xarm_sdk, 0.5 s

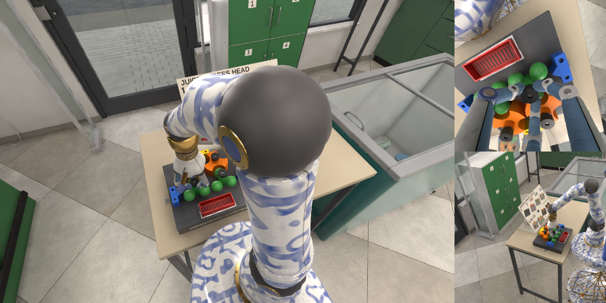R 371 102 112, -1 0 -100, 83 56 -1, 21, tips 0 -19 145, 18 3 144, -9 17 145. Base. Head -21 51. Camera 12 124 694, 59 -22 -78, -35 -94 0
arm.set_servo_cartesian([371.2, 102.0, 112.2, -179.6, -0.4, 123.7])
arm.set_gripper_position(128)
arm.move_thumb(0.0, -19.0, 145.4)
arm.move_index(17.9, 2.7, 144.4)
arm.move_middle(-9.4, 16.6, 144.5)
base.move(0.0, 0.0, 0.0)
head.move(-20.6, 51.0)

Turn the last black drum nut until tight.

arm.set_servo_cartesian([370.9, 101.9, 113.9, -179.6, -0.1, 111.4])
arm.set_gripper_position(99)
arm.move_thumb(0.0, 8.5, 128.8)
arm.move_index(-17.6, -1.2, 123.4)
arm.move_middle(11.1, -19.9, 118.6)
base.move(-0.1, 0.1, 0.0)
